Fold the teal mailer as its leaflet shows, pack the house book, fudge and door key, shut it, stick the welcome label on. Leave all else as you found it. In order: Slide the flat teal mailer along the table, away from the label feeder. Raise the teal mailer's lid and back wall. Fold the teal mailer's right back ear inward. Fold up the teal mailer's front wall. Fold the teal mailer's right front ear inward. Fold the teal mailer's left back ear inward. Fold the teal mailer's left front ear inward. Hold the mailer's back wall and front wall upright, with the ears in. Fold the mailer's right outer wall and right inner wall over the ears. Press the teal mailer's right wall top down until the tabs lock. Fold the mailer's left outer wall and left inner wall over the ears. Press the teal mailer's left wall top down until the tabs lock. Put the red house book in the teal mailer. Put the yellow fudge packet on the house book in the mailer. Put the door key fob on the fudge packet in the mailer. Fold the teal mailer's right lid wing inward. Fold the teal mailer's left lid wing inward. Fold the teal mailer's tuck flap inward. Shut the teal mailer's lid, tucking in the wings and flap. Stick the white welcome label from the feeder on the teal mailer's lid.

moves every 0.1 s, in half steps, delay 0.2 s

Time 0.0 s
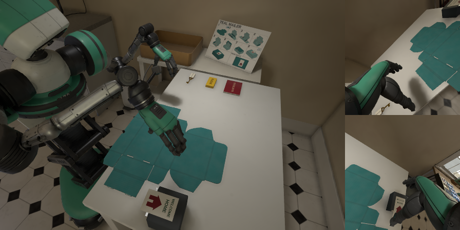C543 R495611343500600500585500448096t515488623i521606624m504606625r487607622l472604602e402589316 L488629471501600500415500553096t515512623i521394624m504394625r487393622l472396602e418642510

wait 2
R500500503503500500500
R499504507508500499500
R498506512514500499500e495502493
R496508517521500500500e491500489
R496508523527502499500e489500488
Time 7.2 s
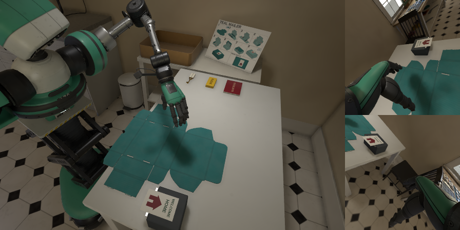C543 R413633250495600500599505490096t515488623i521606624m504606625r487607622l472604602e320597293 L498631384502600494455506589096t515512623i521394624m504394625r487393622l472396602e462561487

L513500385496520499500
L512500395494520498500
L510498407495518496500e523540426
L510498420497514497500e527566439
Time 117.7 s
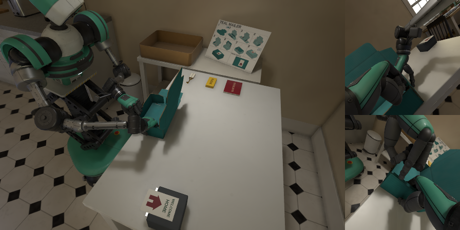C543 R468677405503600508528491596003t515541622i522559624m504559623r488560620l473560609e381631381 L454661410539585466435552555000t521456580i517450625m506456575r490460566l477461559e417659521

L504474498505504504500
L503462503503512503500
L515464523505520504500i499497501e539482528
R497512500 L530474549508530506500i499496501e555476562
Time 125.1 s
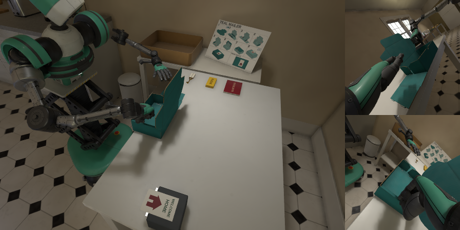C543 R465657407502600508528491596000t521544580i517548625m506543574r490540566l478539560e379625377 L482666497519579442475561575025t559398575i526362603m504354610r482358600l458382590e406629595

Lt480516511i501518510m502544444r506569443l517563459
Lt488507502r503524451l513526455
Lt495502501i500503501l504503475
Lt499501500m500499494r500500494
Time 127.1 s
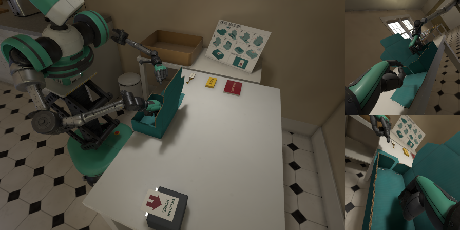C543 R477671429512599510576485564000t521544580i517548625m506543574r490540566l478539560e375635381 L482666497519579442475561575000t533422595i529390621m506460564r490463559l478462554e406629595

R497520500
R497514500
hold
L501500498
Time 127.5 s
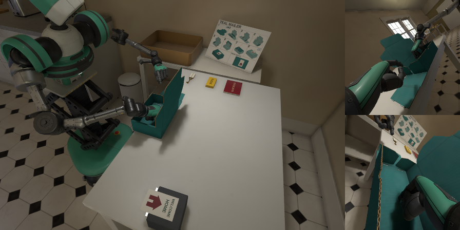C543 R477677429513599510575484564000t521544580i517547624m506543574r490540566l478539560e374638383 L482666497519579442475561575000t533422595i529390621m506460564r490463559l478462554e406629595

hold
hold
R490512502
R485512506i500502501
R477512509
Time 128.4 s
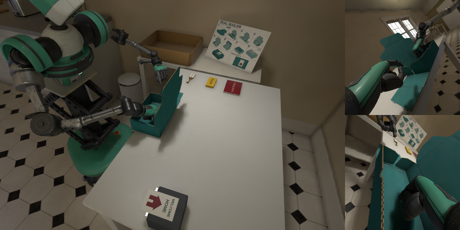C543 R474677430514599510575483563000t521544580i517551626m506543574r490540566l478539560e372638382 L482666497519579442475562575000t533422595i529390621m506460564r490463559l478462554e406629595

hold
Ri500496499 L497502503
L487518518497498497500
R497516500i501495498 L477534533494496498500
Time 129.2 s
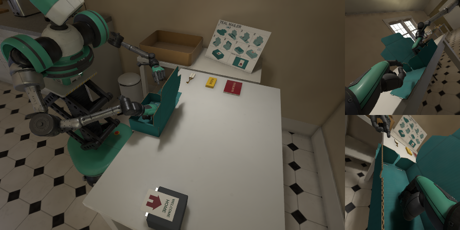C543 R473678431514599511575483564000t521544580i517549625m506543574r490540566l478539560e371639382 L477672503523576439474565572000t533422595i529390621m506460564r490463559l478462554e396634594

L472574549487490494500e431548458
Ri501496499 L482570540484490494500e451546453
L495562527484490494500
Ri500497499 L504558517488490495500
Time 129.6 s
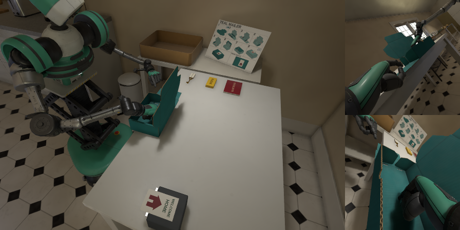C543 R473678431513599511575483564000t521544580i517547624m506543574r490540566l478539560e371639382 L471686514529570434472572564000t533422595i529390621m506460564r490463559l478462554e380643588

Ri500498499 L520548501491492495500
L533538491493496496500
L544520485
Ri500497499 L544504482
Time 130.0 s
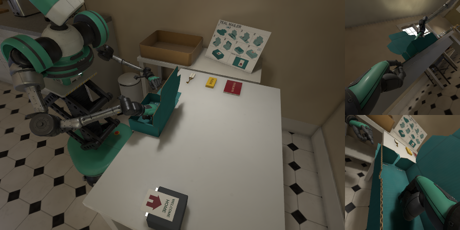C543 R473678431513599511575483564000t521544580i517547624m506543574r490540566l478539560e371639382 L473697516536562431472578555000t533422595i529390621m506460564r490463559l478462554e377652578

L533492486
Ri500498499 L522486492502504501500
Ri500499500 L513472497500506500500e519488518
Ri500500499 L510456501500510500500
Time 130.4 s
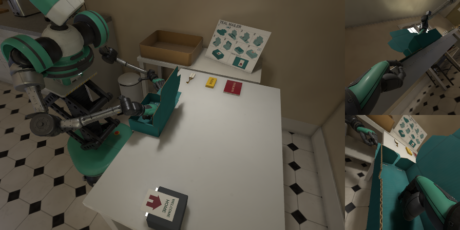C543 R473678431513599511575483564000t521544580i517547624m506543574r490540566l478539560e371639382 L481697513536561430472579555000t533422595i529390621m506460564r490463559l478462554e384655574

L514440496503520500500
L522432492504530501500
Ri500499499 L527436483502538501500
L526450478499540502500i500499500
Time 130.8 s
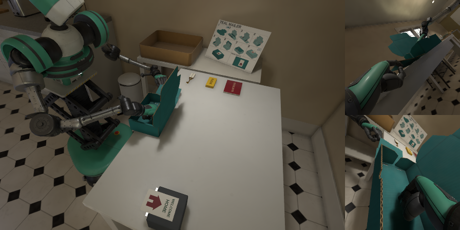C543 R473678431513599511575483564000t521544580i517547624m506543574r490540566l478539560e371639382 L483688513529562427478578558000t533422595i529391621m506460564r490463559l478462554e389652579

L529456472500538500500
L528456466501538498500i500498500e592478481
L529450459506538500500
Ri500500499 L527444452510538501500
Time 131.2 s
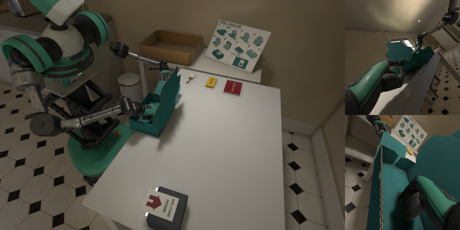C543 R473678431513599511575483564000t521544580i517547624m506543574r490540566l478539560e371639382 L488678508508562422494578562000t533422595i529392622m506460564r490463559l478462554e406648579

Ri500501500 L521442444516534500500i499497499
L515444439518528497500
Ri500502500 L508452434519524495500i499497498
Ri500502500 L502458429519522495500i500497498
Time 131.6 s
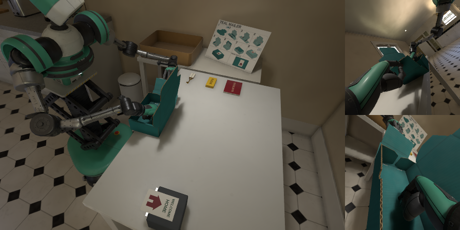C543 R473678431513599511575483564000t521544580i517547624m506543574r490540566l478539560e371639382 L492667498488568428511573567000t533422595i529390622m506460564r490463559l478462554e424643573

Ri499503500 L496466424517520496500
Ri499504501 L491474424514518496500i500499499
L487488434510512498500
Ri499505501 L489498451
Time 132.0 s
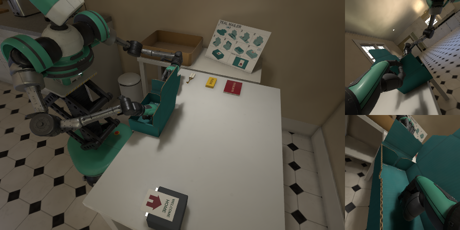C543 R473678431513599511575483564000t521544580i517547624m506543574r490540566l478539560e371639382 L491659484480577439524564573000t533422595i529388621m506460564r490463559l478462554e435638565

Ri499505501 L493502474i500501500
Ri499506501 L499502489500500500500i500501501
Ri499506501 Li500501501
Ri499507501 Li500501501
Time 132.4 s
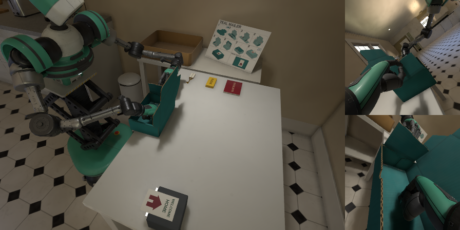C543 R473678431513599511575483564000t521544580i517548624m506543574r490540566l478539560e371639381 L489658476479579442527562574000t533422595i529389620m506460564r490463559l478462554e438639559

hold
Ri499508501
Li500501501
Ri499508502 L503504500
Ri498509502
Li500501500
hold
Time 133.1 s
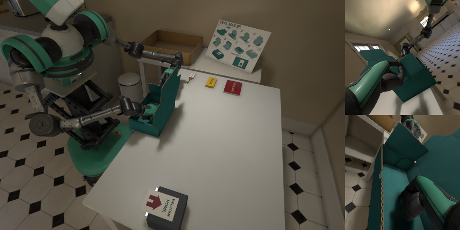C543 R473678431513599511575483564000t521544580i517549625m506543574r490540566l478539560e371639381 L489659476478579442527562574000t533422595i529390622m506460564r490463559l478462554e438639559

Ri498509502
Lt500501502m500500501
Ri498510502 Lt499515515i498501501m500503511r500502504l500501501
Lt494544530i496504503m499490541r499501529l502506512
Lt489570527m499459556r498473557l500494541
Ri498510502 Lt487566514i497504502m498435545r497436555l496459552
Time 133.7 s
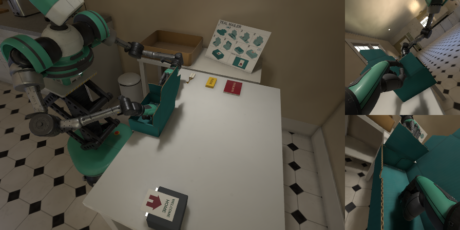C543 R473678431513599510575483564000t521544580i517549625m506543574r490540566l478539560e371639381 L489659476478579442527562574000t532431604i528391622m506462572r490464562l478463555e438639559

Lt488548499i497501500m499446519r498437531l493433533
Ri498511502 Lt492525496i497500500r499461506l495442506
Ri498511502 Li496499500m500490499r500485498l497473495
Ri498511502 Lr500491498l499490496
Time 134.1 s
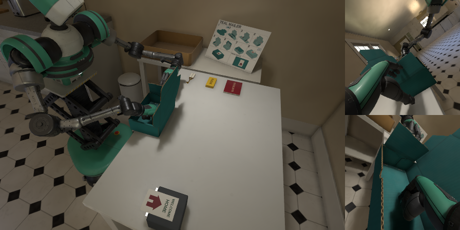C543 R473678431513599511575483564000t521544580i517549625m506543574r490540566l478539560e371639381 L489659476478579442527562574092t518505625i523396625m504400626r488405623l474415609e438639559

Ri498512502 Li498498499m500496500r500494499l499495497
Lm500496500
Ri498513502 Lt500498500i501506501m500500499r500503500l500501500
L495498493t500493501i501512501m500507499r500509500l501505503
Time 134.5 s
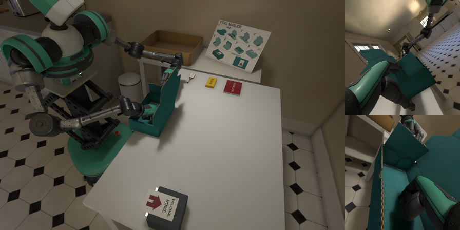C543 R473678431513599510575483564000t521544580i517549625m506543574r490540566l478539560e371639381 L490659476479579442527562574096t515512623i520394624m504396626r487393621l472397603e438639559

L488496487t500488501i501515501m500511500r500512500l501508504
L483496483497500500500t500485501i500513500m500513500r500512500e495502509
L484496482t500487500i500512500m500513500r500512500l500506503
L487500481t500489500i500506500m500506500r500511500l500507503
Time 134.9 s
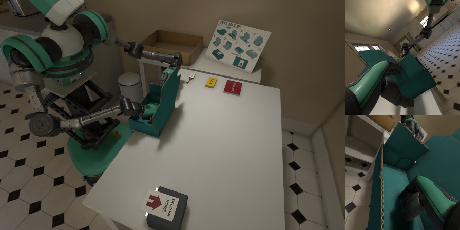C543 R473677431513599510575483564000t521544580i517550625m506543574r490540566l478539560e371639381 L488658474479579442527562574080t515502624i521408625m504405625r487404622l473403606e437639559

L488502480t500494500i500504500m500505500r500505500l500511503
L488506480t500496500i500502500m500501500r500504500
L491508477t500491499i500505500m500502500r500502500l500504500
L492512475t500499500i500498501
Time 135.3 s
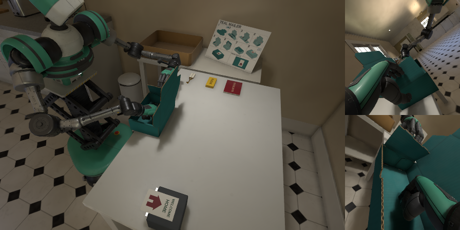C543 R473677431513599510575483564000t521544580i517550625m506543574r490540566l478539560e371639381 L485657471479578441527563573057t515490624i521419625m504417625r488415622l473413610e437640560

L494514476m501500501
L495516478i501494500
L495516478t500502500i501494500
L494516476503500500500i501495500
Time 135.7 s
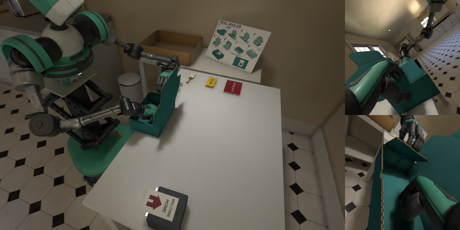C543 R473677431513599510575483564000t521544580i517550625m506543574r490540566l478539560e371639381 L483659467478578441527563573053t515487624i521421626m504417625r488417622l472415609e436641558

L494518479i500499500m499498500
L499514486503500500500i500502500
hold
Lm500499501
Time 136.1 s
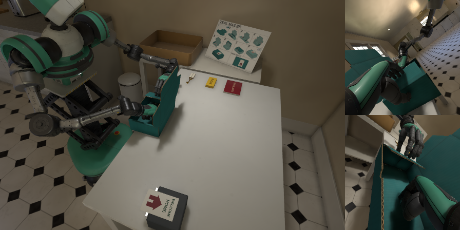C543 R473677431513599510575483564000t521544580i517550625m506543574r490540566l478539560e371639381 L482662463479578442527562573057t515489624i521416626m504418625r488417622l472415609e436642556

hold
L501502498503500500500
L503506497515498494500
L501510493527500489500
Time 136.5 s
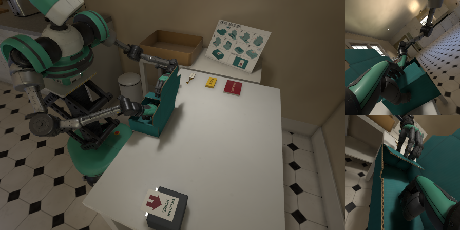C543 R473677431513599510575483564000t521544580i517550625m506543574r490540566l478539560e371639381 L482662463479579442527562574056t515489624i521418626m504417625r488417622l472415609e436642556

L501514490537500487500
L499516489537500487500
L499518489537498487500
L501520490537498487500
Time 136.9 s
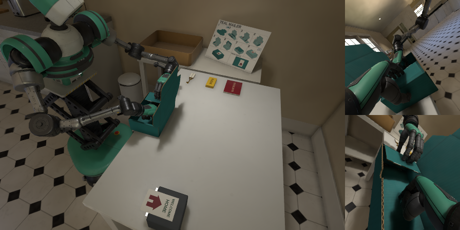C543 R473677431513599510575483564000t521544580i517550625m506543574r490540566l478539560e371639381 L482664462485590458531545584056t515489624i521418626m504417625r488417622l472415609e439639556

Ri498512502 L502514494526500491500
L503508497m500501500
hold
Li499500500
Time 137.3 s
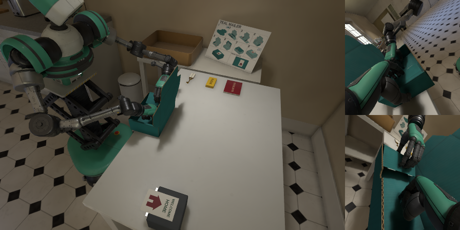C543 R473677431513599511575483564000t521544580i517550625m506543574r490540566l478539560e371639381 L481667461492597477533524591057t515489624i521418626m504417625r488417622l472415609e443635555

L503504500t500498500r500502500l500502500
L503512503508500496500t500495500r500505500l500505500
L505520504518500494500m500501500r500505500l500505500
L503528503521500494500t500495500m501500500r500505500l500505500
L504530501521500494500t500496500m501500500r500505500l500504500e509488492
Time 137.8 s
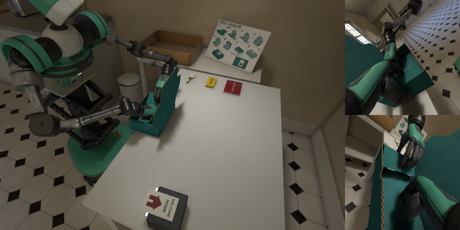C543 R473677431513599510575483564000t521544580i517550625m506543574r490540566l478539560e371639381 L481668461493597479534522591055t515487624i521417626m504417625r488419622l472418609e443635554

L504532501518500494500t500496500m499500500r500499500l500503500
Ri498511502 L506528502515498494500t500499500i500502500m499501500r500501500l500498500
L503528503512498495500t500495499i500505500m500503500l500498500
L503522503511500496500t500495499r500501500
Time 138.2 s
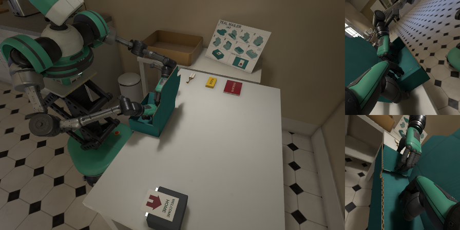C543 R473677431513599510575483564000t521544580i517550625m506543574r490540566l478539560e371639381 L482673463498600493535508593049t515481624i520417626m504417625r488423622l472423609e445633553

L503516500t500495499i500504499m500503499r500501500l500501500
L501510498t500496500i500504500m500503500r500501500l500502500
L501506498t500497500m500503500l500503500
Lt500497500i500503500
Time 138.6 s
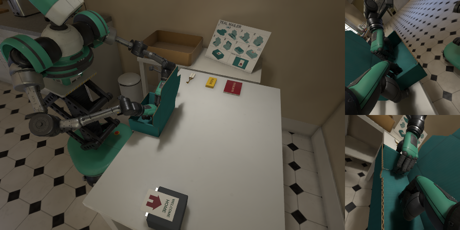C543 R473677431513599511575483564000t521544580i517550625m506543574r490540566l478539560e371639381 L482678463500600500534500594041t515476623i520421625m504420625r487422622l472422609e445633551

Lt500497500i500504500m500503500r500501500l500503500
Lt500495499i500505499
Lt500494499i500506500m500504500r500501500l500502500
L503502503t500492498i500506499m500504499r500501500l500502500
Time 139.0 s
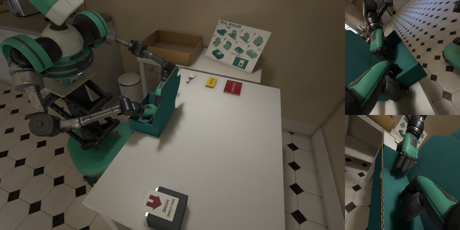C543 R473677431513599511575483564000t521544580i517550625m506543574r490540566l478539560e371639381 L482678463500600500534500594036t515474624i520423625m504423625r488423622l472425609e445633551

L505502507t501491498i500506499r500502500
L507502511t501490498i500507499m500504499l500502500
L507502511t501491498i500507499r500502500
L507502511t501491498i500509499m500505500r500502500
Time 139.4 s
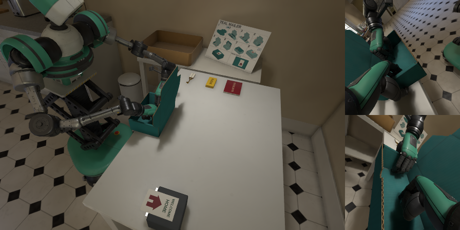C543 R473677431513599511575483564000t521544580i517550625m506543574r490540566l478539560e371639381 L482678464500600500534500594029t515470623i520427625m504426625r488425622l472427609e445633551

L505500509496500502500t501491497i500510498m500506499l501501500
L507500511489500504500t501490497i500512498m500507498r500503499l501502500
Ri499508501 L505500512484500507500t501489497i500512498m500508498
Ri499506501 L504498511484500507500t501488496i500513497
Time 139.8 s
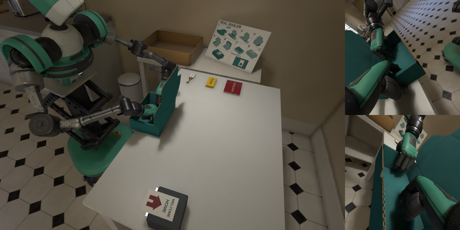C543 R473677431513599511575483564000t521544580i516553626m506543574r490540566l478539560e371639381 L483678465500600498534502594026t515467623i520426625m504426625r488427622l472429609e445633553

L505498509484500507500t501487496i500514497m500508498r500502500l500501500
Ri499504500 L505498507486500504500t502486495i500514497m501508498
L505498507t502485495i500515497m501508498r500502500l500501500
Ri499503500 Lt502484494m501509497r500503500
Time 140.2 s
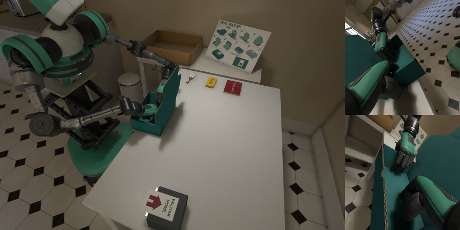C543 R473678431513599511575483564000t521544580i516555626m506543574r490540566l478539560e371639381 L483678466495599487534514593023t515466623i521428625m504428625r487428621l473431609e443635555

Ri499502500 L503496503499500502500t502484494i500515496r500503500l500501500
R500516494 Lt502483494i499515496m500509498l500501500
Ri500501500 Li499515496m500508498r500503499l500501500
Ri500501500 Lt502482493i499515496m500508498r500503499l500501500
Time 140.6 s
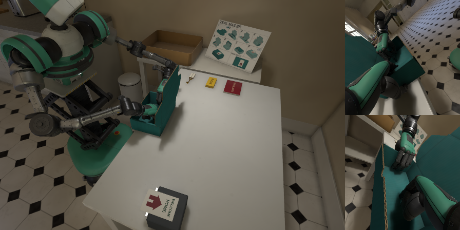C543 R473678431513598511575483564000t521544580i516554626m506543574r490540566l478539560e371639382 L484678467495599484534517593017t515463622i521431625m505431625r487430621l473431609e442635556

Ri500500499 L501496498t503480492i500516496m500508498l500502500
L501496498493500502500t503479491i500515495m500508497r500502500
Ri500499499 L502496501485500506500t503478490i500516495m500508497r500502500
L502496501485500506500t503478490i499515495m500507498l500502500
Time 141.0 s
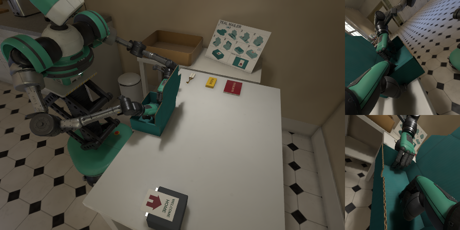C543 R473678431513598511575483564000t521544580i516553626m506543574r490540566l478539560e371639382 L484678467494599484534517593011t515461622i520435625m504435624r487433620l473433609e442635556

Lt503477489r500502500
L503494500496498502500t504474487i499512495m500504499r500502500
Lt504473486i500514495m500505498r500502500l500503499
Lt504472485r500502500
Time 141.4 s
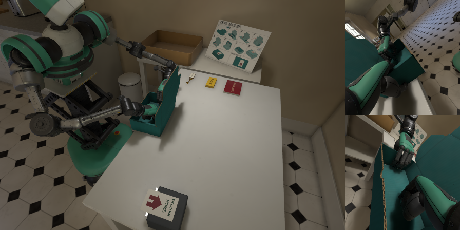C543 R473678431514598511575483564000t521544580i517551625m506543574r490540566l478539560e371639382 L483678467492597477534524591005t516459622i520440624m504440623r487436620l472433609e441637557

Ri500500499 Lt504471484i500515494m500506498r500502500
Lt504470484i499517494r500503500
L501498498503498500500t504469483i499517493m501507498
L503504497511498496500t504468482i499518493r500503499
L501510496518498494500t504468482i499519492m500508497r501504499l501501500
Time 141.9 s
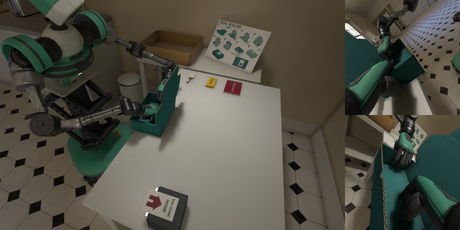C543 R473678431514598511575483564000t521544580i517551625m506543574r490540566l478539560e371639382 L483678467492597478534524591004t516459622i521440624m504440624r487439621l473435608e441637557

L501516496521498494500
L501518496518498494500
Ri500500499
hold
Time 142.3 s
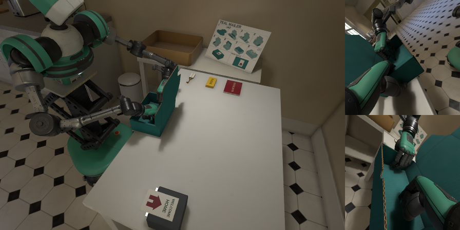C543 R473678431514599510575483564000t521544580i517551625m506543574r490540566l478539560e371639382 L484678467496599489534511593003t516458622i520440624m504440624r488439621l474436608e442635555

hold
R498490499499498504500
R497466500500496503500e507482488
R502442501501502498500
R498438506504510495500i500502501
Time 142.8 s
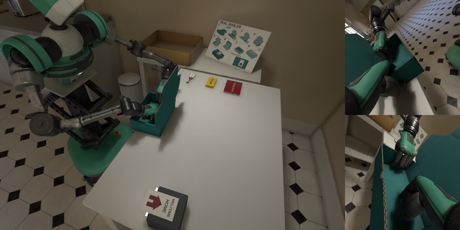C543 R473677431513599510575484564000t521544580i517549625m506543574r490540566l478539560e371639382 L484678467498600491534510593003t516458622i520440624m503440624r488439621l474436608e443634555

R493438515506520490500
R486442522509528486500i500501500
R484448531510532485500
R482456537510534485500i500499500
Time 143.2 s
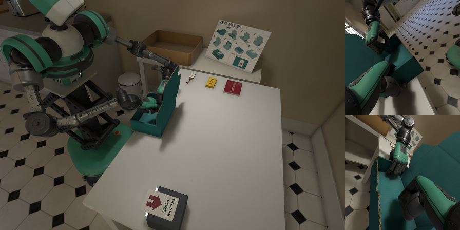C543 R472665432517598512578480559000t521544580i517549625m506543574r490540566l478539560e370636378 L484678466498600491534510593003t516458622i520440624m503440624r488440621l474436608e443634555

R483466546509534484500
R483476551509532484500
R485486561506532484500 Lt503469483m501509497r500504498l499500501
R489488569504534483500
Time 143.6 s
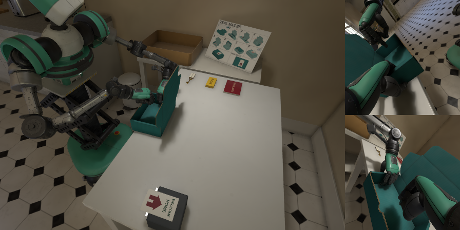C543 R469656439530594512587467537000t521544580i517548625m506543574r490540566l478539560e365640379 L484678466498600491534510593003t516458622i520440624m503440624r488440621l474436608e443634555

R494492576503534484500
R498494574503534484500 Ll500502500
R504500566503526487500
R511508556501516490500
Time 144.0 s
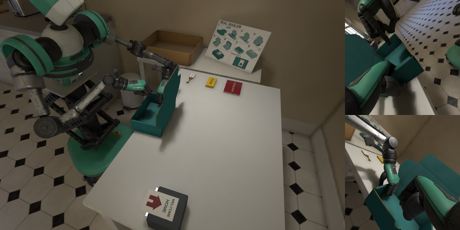C543 R466653453543590507589456515000t521544580i517548625m506543574r490540566l478539560e365651392 L484678466498600491534510593003t516458622i520440624m504440624r488440620l473436609e443634555

R515520547498508496500e518512544 Ll500502500
R516528540e516508531
R513522524e509504518
Ll500502499
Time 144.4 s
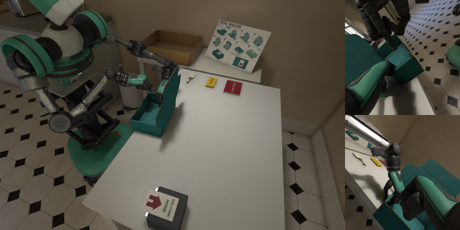C543 R468654465550587502587450503000t521544580i517548625m506543574r490540566l478539560e368657406 L484678466498600491534510593003t516458622i520440624m504440624r488440620l473438609e443634555

hold
hold
hold
hold
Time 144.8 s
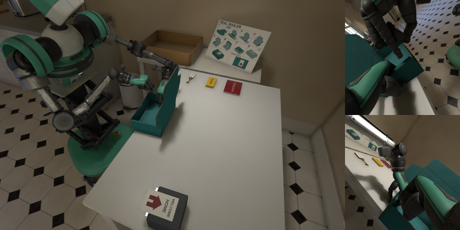C543 R469656468550587501587450503000t521544580i517548625m506543574r490540566l478539560e369658408 L484678466498600491534510593003t516458622i520440624m504440624r488440620l473439609e443634555

R503502500
R504504498
R504504498
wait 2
R504510501500496500500
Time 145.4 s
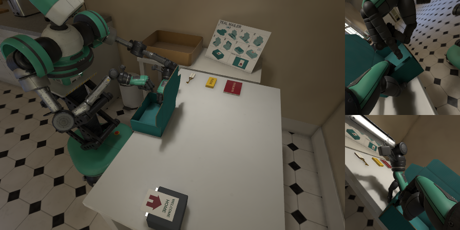C543 R470657468550587501587450503000t521544580i517548625m506543574r490540566l478539560e369658408 L484678466497600491534510593003t516458622i520440624m504440624r488440620l473439609e443634555

R507516501500494500500
R506520500
R503518500502498501500
R502520501 Lt503470483l500501500
